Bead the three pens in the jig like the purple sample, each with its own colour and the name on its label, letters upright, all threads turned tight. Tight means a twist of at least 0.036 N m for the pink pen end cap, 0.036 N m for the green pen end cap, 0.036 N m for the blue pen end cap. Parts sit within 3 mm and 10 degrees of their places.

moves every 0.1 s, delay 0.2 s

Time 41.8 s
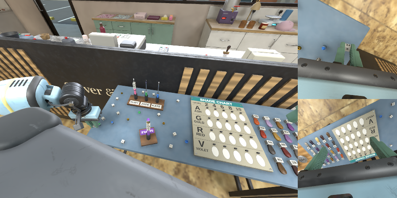C547 R599553278500600501408500538110e638524217 L438621317500600500400500500014e369547285 E522547

L528468533500503500500
L528468534500503500500
L528471534500503500500
L529472535501503500500
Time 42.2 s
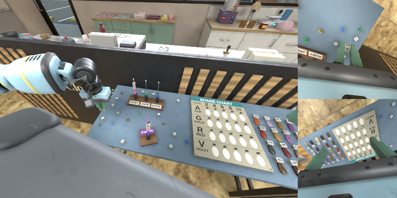C547 R599552278500600501408500538110e638524217 L450606332500600499400500505014e378544298 E522547

L530473536501503500500
L531475537500503500500e534488525
L531478537500503500500e538488524
L531481538501503500500e540491522
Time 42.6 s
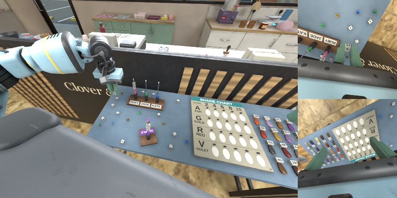C547 R599552278500600501408500538110e638524217 L464592350500600499401500510014e396539314 E522547

L531486537501503500500e540493519
L528491534501503500500e539494516
L522497526
L515500518
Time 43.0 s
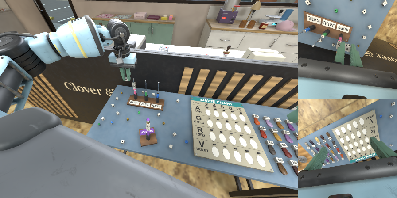C547 R599552277500600501408500538110e638524217 L476586364500600499401500514014e409536321 E522547

L506502509
L501501503
hold
hold
